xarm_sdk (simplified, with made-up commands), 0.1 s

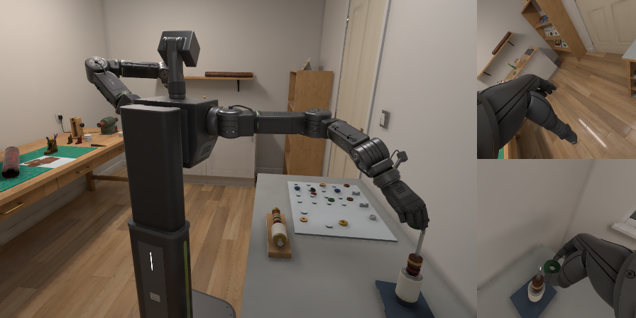R -95 -794 268, 23 -38 -90, -85 -52 0, 17, tips 13 18 105, 13 58 105, 5 37 57, -8 35 51, -18 34 46. L 443 264 433, 0 0 -100, -100 0 0, 81, tips 13 10 103, 18 -89 104, 3 -89 105, -11 -90 102, -24 -88 86. Base. Camera -818 -605 626, 88 36 -31, 38 -92 2
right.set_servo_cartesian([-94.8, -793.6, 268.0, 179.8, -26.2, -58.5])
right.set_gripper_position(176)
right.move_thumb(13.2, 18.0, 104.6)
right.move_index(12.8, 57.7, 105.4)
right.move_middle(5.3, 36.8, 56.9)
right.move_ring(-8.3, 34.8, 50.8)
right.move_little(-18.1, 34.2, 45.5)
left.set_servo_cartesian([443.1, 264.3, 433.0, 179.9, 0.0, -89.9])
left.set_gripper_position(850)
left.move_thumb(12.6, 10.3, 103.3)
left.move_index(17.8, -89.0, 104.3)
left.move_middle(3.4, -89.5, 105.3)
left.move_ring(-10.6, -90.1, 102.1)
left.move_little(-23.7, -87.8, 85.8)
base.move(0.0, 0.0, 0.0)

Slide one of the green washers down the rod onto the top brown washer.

right.set_servo_cartesian([-88.2, -807.7, 266.3, 179.8, -26.1, -58.5])
right.set_gripper_position(19)
right.move_thumb(13.0, 23.3, 103.7)
right.move_index(12.6, 52.6, 104.4)
right.move_middle(5.2, 37.0, 56.4)
right.move_ring(-8.9, 35.3, 50.3)
right.move_little(-17.9, 34.2, 45.5)
left.set_servo_cartesian([443.0, 264.1, 433.0, 180.0, -0.1, -89.9])
base.move(-0.2, -0.1, 0.0)
